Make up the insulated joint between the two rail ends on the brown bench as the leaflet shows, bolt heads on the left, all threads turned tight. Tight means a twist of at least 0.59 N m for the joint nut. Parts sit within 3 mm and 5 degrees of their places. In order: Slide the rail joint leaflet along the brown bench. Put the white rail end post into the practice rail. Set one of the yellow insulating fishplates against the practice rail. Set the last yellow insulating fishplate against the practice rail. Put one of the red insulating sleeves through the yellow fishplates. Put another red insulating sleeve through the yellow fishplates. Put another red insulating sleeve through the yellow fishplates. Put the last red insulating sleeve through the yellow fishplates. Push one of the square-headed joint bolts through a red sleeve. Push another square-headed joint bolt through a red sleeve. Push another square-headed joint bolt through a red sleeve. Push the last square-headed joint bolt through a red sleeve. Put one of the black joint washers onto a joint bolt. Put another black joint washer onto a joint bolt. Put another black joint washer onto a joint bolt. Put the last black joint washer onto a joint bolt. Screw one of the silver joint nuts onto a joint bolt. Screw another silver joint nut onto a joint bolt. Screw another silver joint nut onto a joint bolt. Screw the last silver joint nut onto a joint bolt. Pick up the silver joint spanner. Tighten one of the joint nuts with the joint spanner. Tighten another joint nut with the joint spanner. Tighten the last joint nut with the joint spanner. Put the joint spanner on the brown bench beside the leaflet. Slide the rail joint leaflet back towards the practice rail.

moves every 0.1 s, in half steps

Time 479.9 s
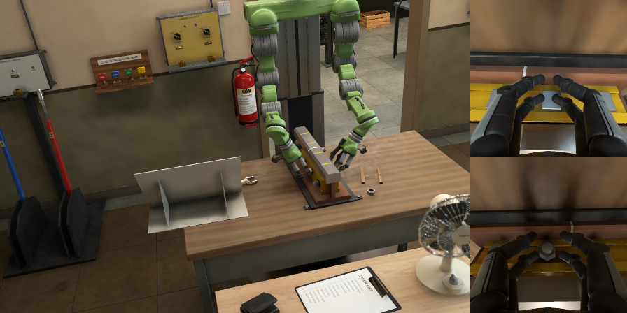C529 R544757661542591507483500599035t519475646i518526646m482525647r482475647e518714733 L581761668442581490516500401011t518514647i518486647m482486647r482514647e616704752

R465448492502508500500t500495500i500504500m500505500r500495500 L518496506
R479420490508534501500i500504500e496480483 L536492506r500501500
R507406491516560504500e503470488 L548488505r500500499
R527404491520574504500 L558484502504494498500r500499499
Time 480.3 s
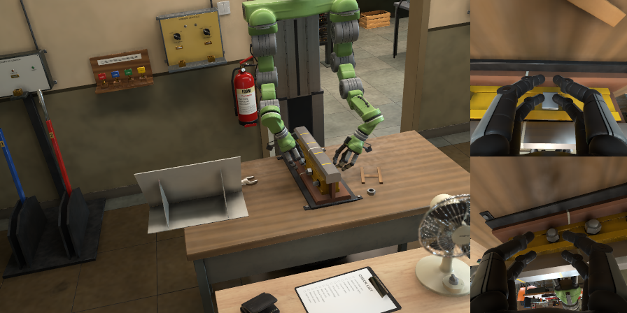C529 R541740659542591501512493599044t519470646i518530646m482530647r482470647e517710731 L588759669442581490516500401011t518514647i518486647m482486647r482515647e617703752

R537414490522578500500 L562482498507486495500
R541434490522580498500 L563484496509480493500e512504497
R546444486521580496500 L559478492509478493500
R550458483521580494500 L559480492509476491500
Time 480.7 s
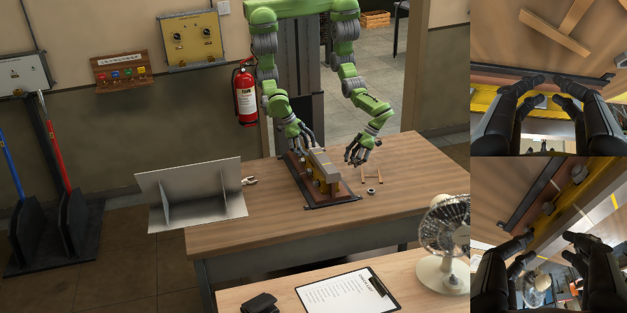C529 R550727656540591491562480575044t519470646i518530646m482530647r482470647e520704731 L601756667447584488530505405011t518514647i518486647m482486647r482514647e620701752

R554470481521580492500 L559478492509474491500
R556480482519580490500 L559480494511472491500
R558488482517578488500 L559480494511470491500
R558494482518578486500 L559480492509466491500
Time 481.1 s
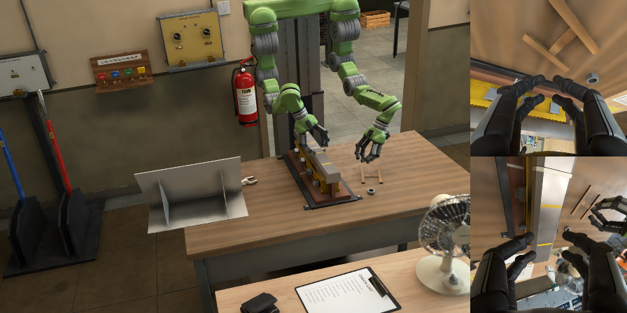C529 R562724651539590481590466527044t519470646i518530646m482530647r482470647e523702730 L614752665455588484550509414011t518514647i518486647m482486647r482514647e622699751

R556498482518578484500 L559480494509466489500
R554498481516578482500 L559480494509464489500
R554498481516578480500 L557480494509464491500
R554498483516578478500 L557480494507462491500
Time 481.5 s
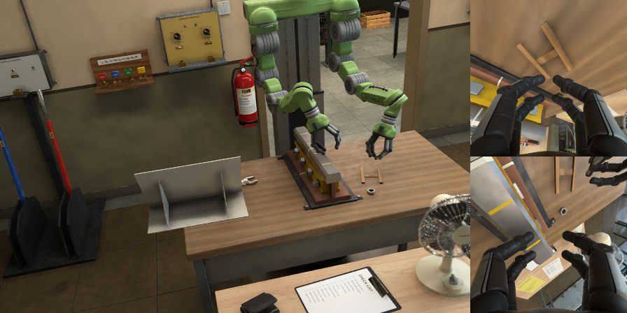C529 R573724646537588472585455472044t519470646i518530646m482530647r482470647e528701731 L626748664466592479570510430011t518514647i518486647m482486647r482514647e624697750

R554500483517578476500 L557480492507462491500
R554500483515576473500 L559478492505462492500
R554500481513576471500 L559480494505462492500
R554500481513574469500 L559480494503460492500
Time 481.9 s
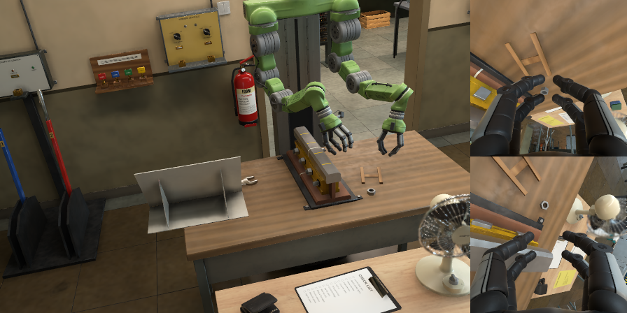C529 R585724642535585461548448429044t519470646i518530646m482530647r482470647e532701731 L639744662477594475587508452011t518514647i518486647m482486647r482514647e626695750

R556502484513574467500 L557480492503460492500
R556504484514574465500 L557478492501462494500
R556510482514574463500 L557478494501464494500
R554518481512572461500 L557480494501464494500
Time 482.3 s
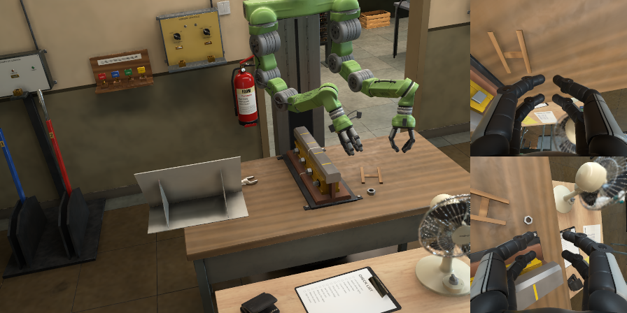C529 R597725637533581452493452413044t519470646i518530646m482530647r482470647e537699730 L651740660488595471597505477011t518514647i518486647m482486647r482514647e628693748

R554528483512570459500 L557480492499466494500
R548542485512570459500e522518498 L559480492497468494500
R544552486510570457500e520518502 L557480494496470496500e513488489
R535566489509568455500e514524505 L557480494496470496500
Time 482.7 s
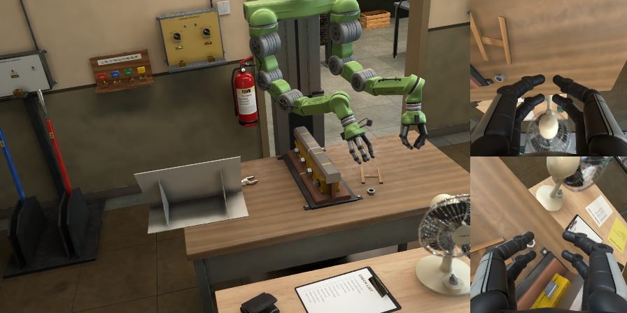C529 R607734634530577443440469426044t519470646i518530646m482530647r482470647e542702729 L664737658498595468600502499011t518514647i518486647m482486647r482514647e631692746

R531574491509566453500e511516509 L555478493496474496500
R525594494509566451500 L549486497498478498500
R525596492507560452500 L543480494498484498500
R515592495505538470500 L533488495498488498500
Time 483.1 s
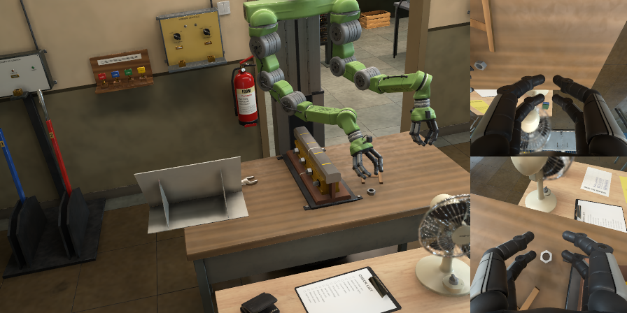C529 R613752631527571435409498459044t519470646i518530646m482530647r482470647e544705731 L674733657504594467599501514011t518514647i518486647m482486647r482514647e634689744

R506574499501516488500 L524490496498492498500
R498542502 L512494501
L502496502
hold
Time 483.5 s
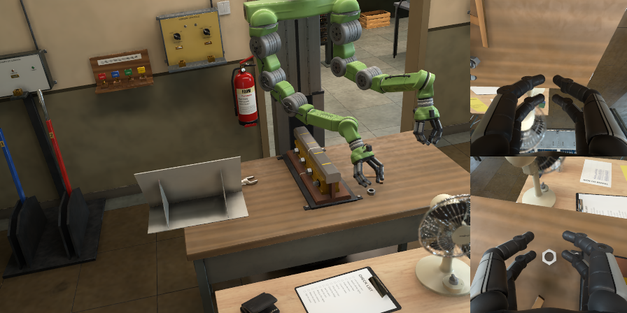C529 R613760631526571434407500462044t519470646i518530646m482530647r482470647e546706730 L677733656505594467599501516011t518514647i518486647m482486647r482514647e635688743

hold
R498500502
hold
hold
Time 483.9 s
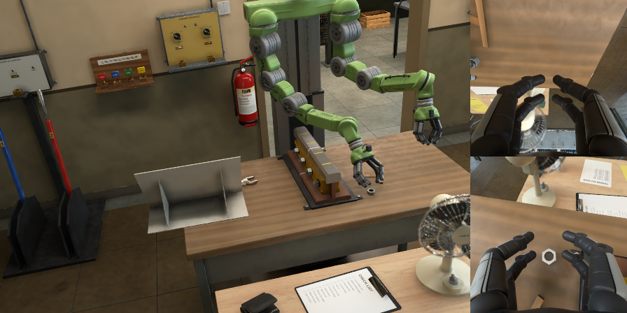C529 R613760631527571434407500462044t519470646i518530646m482530647r482470647e545706730 L677733656505594467599500516011t518514647i518486647m482486647r482514647e635688743

hold
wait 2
L496496502
L494496499
hold
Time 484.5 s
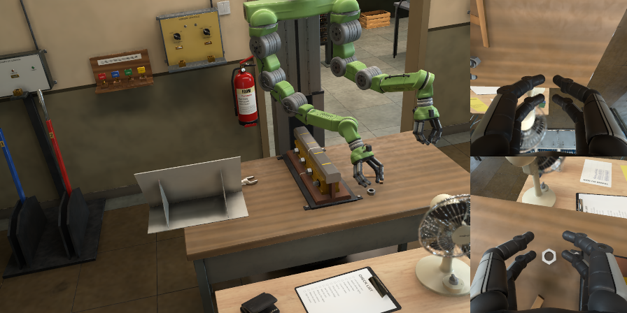C529 R613760631527571434407500462044t519470646i518530646m482530647r482470647e545706730 L676733656505594467599500516011t518514647i518486647m482486647r482514647e635688743

L496498502
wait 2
R498514500
R498530498500502498500
R498536500
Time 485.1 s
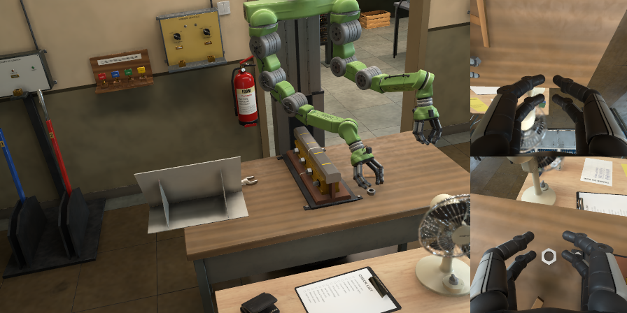C529 R613763631526571435407500463044t519470646i518530646m482530647r482470647e546707729 L676732656505594467599500516011t518514647i518486647m482486647r482514647e635688743

R498532500
R498526502
R498522502
R498512504
